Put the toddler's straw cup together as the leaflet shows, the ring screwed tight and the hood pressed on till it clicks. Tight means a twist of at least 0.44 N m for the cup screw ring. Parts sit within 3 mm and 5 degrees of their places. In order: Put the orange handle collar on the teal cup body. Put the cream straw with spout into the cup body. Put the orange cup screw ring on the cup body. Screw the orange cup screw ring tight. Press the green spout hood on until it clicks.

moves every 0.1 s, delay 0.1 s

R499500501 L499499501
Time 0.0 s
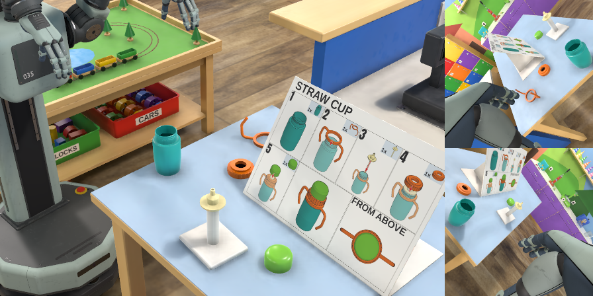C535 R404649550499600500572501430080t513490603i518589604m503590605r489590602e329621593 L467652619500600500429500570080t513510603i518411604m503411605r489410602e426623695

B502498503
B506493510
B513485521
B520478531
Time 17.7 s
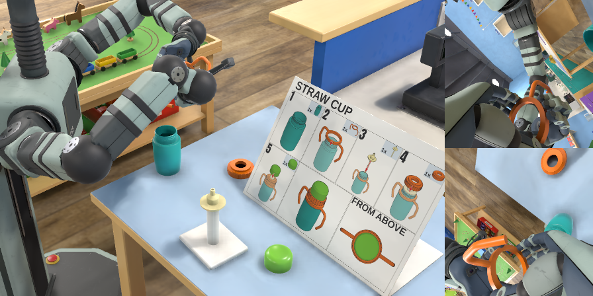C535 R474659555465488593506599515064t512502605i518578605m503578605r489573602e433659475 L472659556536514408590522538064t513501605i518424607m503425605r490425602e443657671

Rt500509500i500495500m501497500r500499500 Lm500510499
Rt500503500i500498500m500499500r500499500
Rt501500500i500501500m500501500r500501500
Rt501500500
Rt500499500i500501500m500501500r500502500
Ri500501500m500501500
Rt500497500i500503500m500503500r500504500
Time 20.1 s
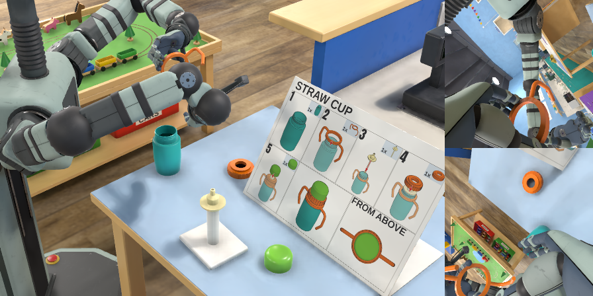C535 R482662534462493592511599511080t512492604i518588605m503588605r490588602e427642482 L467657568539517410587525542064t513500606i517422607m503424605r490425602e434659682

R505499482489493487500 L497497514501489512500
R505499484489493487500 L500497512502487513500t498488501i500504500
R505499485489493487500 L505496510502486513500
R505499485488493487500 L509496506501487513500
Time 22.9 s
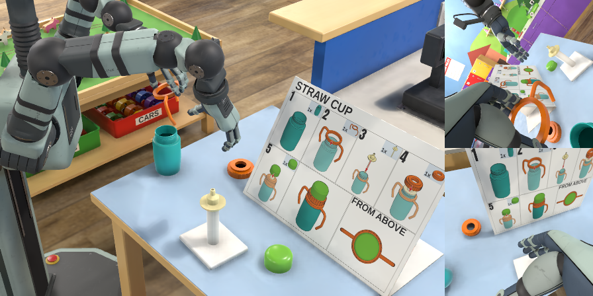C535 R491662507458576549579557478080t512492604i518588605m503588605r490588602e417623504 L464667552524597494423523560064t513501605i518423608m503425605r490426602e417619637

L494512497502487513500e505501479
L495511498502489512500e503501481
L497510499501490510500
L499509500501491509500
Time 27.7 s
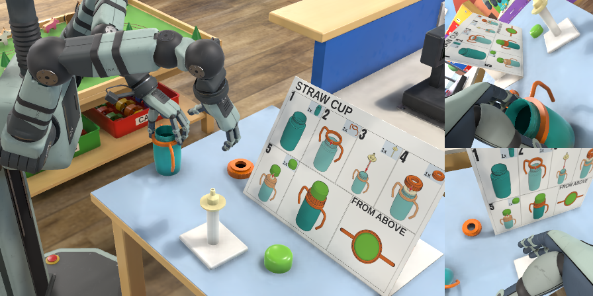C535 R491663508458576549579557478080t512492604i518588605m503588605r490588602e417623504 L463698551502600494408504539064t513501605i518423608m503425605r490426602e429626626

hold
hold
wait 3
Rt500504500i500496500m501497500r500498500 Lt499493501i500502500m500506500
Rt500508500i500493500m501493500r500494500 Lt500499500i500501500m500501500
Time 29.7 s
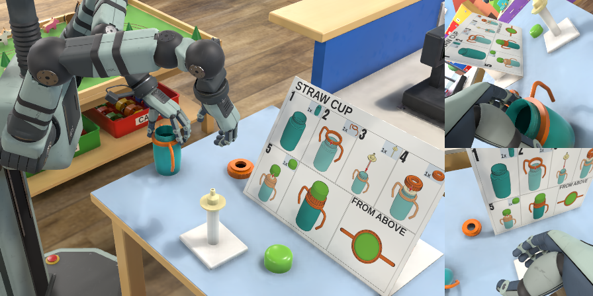C535 R491663508458576549579558478040t512514605i518565605m503567605r490567602e417623504 L463698551502600495408504539078t512506604i518416606m503415605r490415602e429626626

R498488498496505499500i500501500 L499482501t500501500
R497481493493509498500 L499472502498500500500
R496477486491512498500 L499471503496502502500
R497478479490514498500 L502475504493504506500
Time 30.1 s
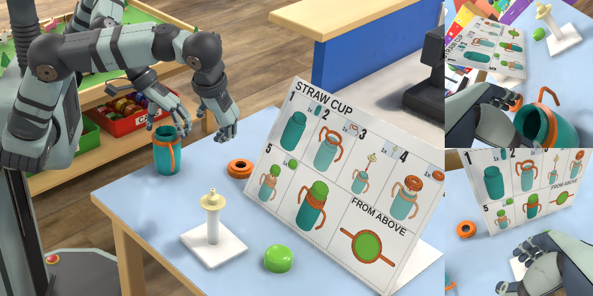C535 R491657505463580547577554467041t512512604i518566605m503567605r490567602e416621509 L463690551502600493408504539080t512508604i518413605m503413605r490413602e426624630

R499483473490515498500 L506481506490506509500
R500488470489515498500 L509487508487507511500
R499491469489514498500 L511490510486508511500
R498493469489514498500 L511491510486508511500
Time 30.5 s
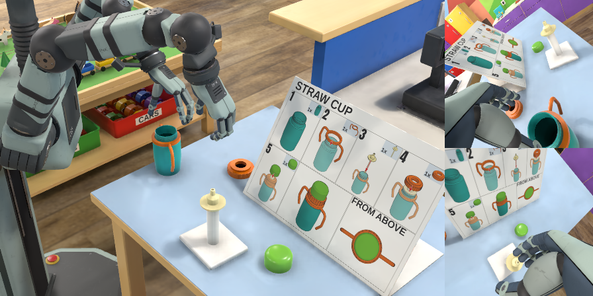C535 R491651492476588541569545443042t512512604i518566605m503567605r490567602e417620514 L465683553487597478412499547080t512508604i518413605m503413605r490413602e432629644

R497496469489515498500 L511492510487508511500
R498501470489515498500 L511494510487508512500
R499508472489515497500 L513494510486508512500
R500516481489515497500 L513494510486508512500
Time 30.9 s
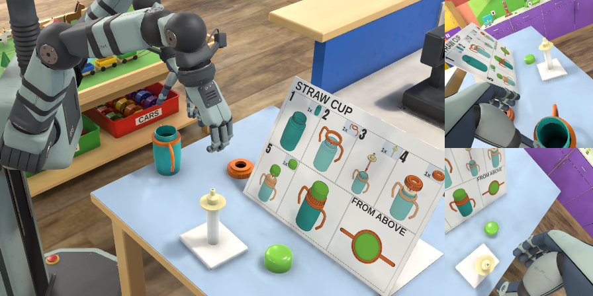C535 R491651478486594530555533423042t512512604i518566605m503567605r490567602e419621516 L470679556467587462419494558080t512508604i518413605m503413605r490413602e439640656

R500522498489514498500 L513495510486508511500
R499526512489514498500 L512495510486507511500
R498526520489515498500 L512496510486507511500
R498527522489515498500 L510496509488507511500
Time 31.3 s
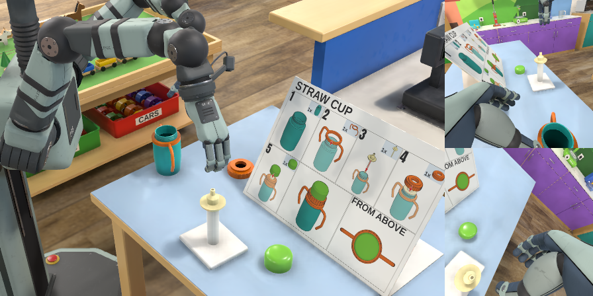C535 R492661478495598517538518409042t512512604i518566605m503567605r490567602e417619525 L476676560449570451427495568080t512508604i518413605m503413605r490413602e444651662

R500527519490514498500 L507497506491506508500
R500526514491513498500 L504498503493504505500
R499522508493510498500
R498515504495507499500 L499499500499500501500
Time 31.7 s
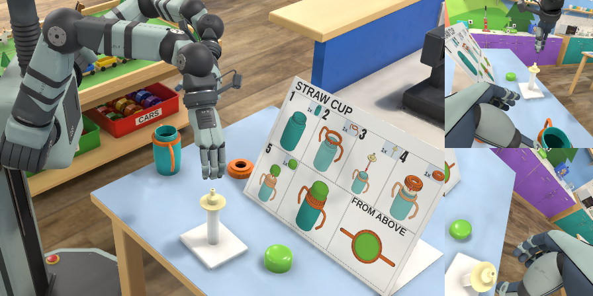C535 R492673485499600503519503402042t512512604i518566605m503567605r490567602e419620532 L478675562438558447433496574080t512508604i518413605m503413605r490413602e447657664

R498507501
L499500500
hold
hold
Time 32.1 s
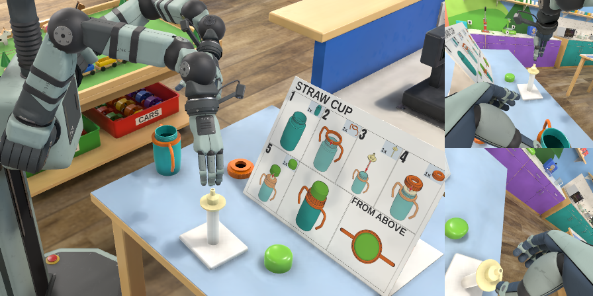C535 R492675485500600500515500401042t512512604i518566605m503567605r490567602e419621533 L478675562438557447433496574080t512508604i518413605m503413605r490413602e447657664

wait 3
R499499499
hold
hold
R497510498
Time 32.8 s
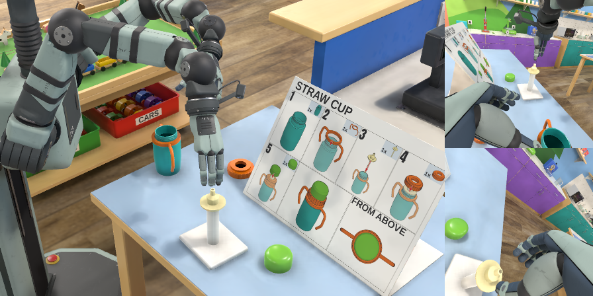C535 R492675485500600500515500401042t512512604i518566605m503567605r490567602e420621533 L478675562438557447433496574080t512508604i518413605m503413605r490413602e447657664

R496519497
R497524497
R498525498
R499522499
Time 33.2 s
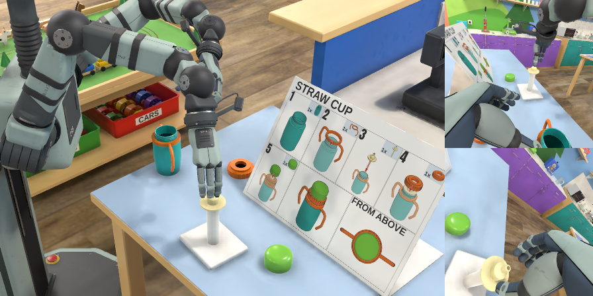C535 R491685484500600500515500401042t512512604i518566605m503567605r490567602e420621530 L478675562438557447433496574080t512508604i518413605m503413605r490413602e447657664

R499516500
R499509500
hold
hold
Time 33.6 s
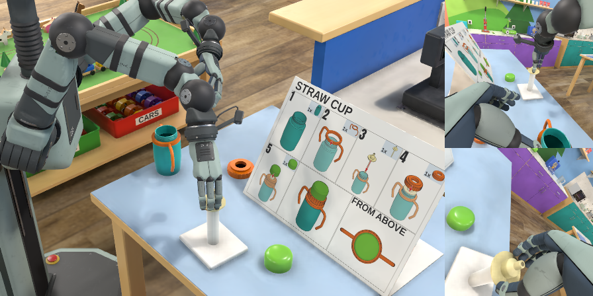C535 R491690484500600500515500401042t512512604i518566605m503567605r490567602e421621529 L478675562438557447433496574080t512508604i518413605m503413605r490413602e447657664

hold
Rt500504500i500497500m500497500r500496500
Rt500505500i500495500m500495500r500495500
Rt500505500m500495500r500495500
Rt500504500i500495500m500495500r500494500
Rt500504500i500496500m500495500r500494500
